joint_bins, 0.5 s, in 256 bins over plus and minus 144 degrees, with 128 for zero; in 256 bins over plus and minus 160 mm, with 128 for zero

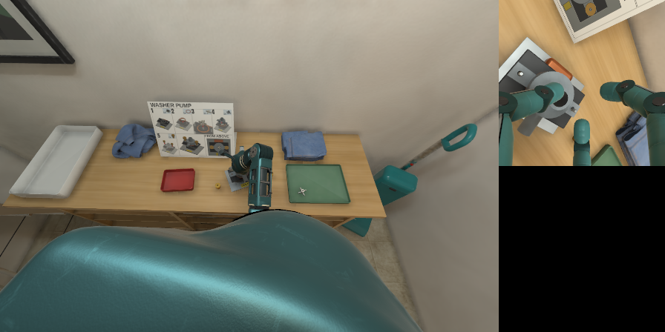R joints -21 13 95 36 -98 50, 486 243 158, 51 30 -81, 78 -56 28, 44, tips 0 -30 152, 26 15 152, -26 15 152. Torso joints 827. Base. Camera 90 28 885, 46 21 -87, 41 -91 0

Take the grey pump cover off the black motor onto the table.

127 128 128 128 129 126 78 128 127 128 128 128 128 127 129 128 128 128 128 128
